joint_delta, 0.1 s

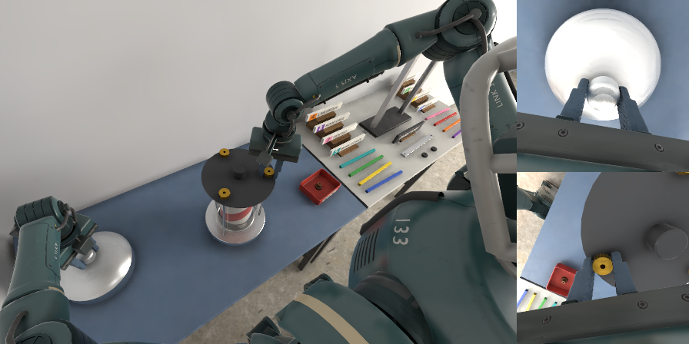R joints 127 2 -126 96 -50 60 112, 409 21 277, 0 0 -100, 66 75 0, 25. L joints 70 55 -86 57 -93 73 -137, 523 478 89, 1 0 -100, 65 -76 0, 39. Torso joints 411. Base. Camera 122 315 766, 47 -43 -77, -56 -82 11

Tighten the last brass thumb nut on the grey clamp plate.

R523480474500536474655494 L499498500496501499498490 B500500500
